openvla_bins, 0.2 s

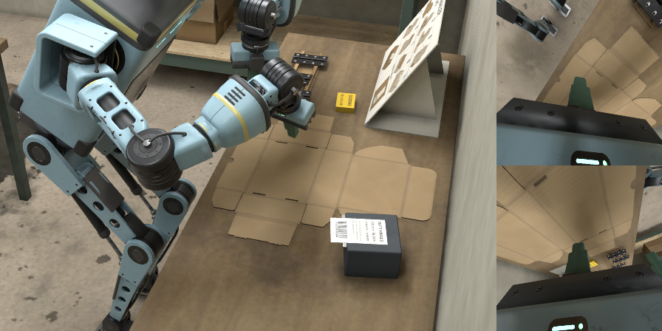R 103 -79 1744, 17 47 87, -86 -36 36, 0. L 11 -186 1866, -4 80 60, 99 -5 14, 0. Base. Camera 1119, 0 -80 -60

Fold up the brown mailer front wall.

137 127 138 134 104 94 0 103 153 117 127 164 156 0 128 128 128
